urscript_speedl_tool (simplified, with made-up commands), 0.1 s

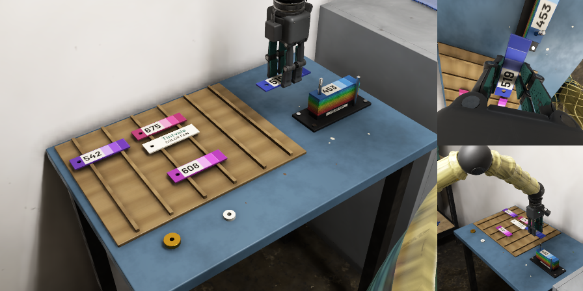R 126 579 946, -1 100 -1, 56 0 -83, 35. Base. Camera 1500, -2 64 77, 100 3 0

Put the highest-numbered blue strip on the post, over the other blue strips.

speedl(in_tool([0.220, 0.058, -0.010, 0.00, 0.00, 0.00]), a=5)
rq_move(193)
set_base([0.000, 0.000, 0.00])
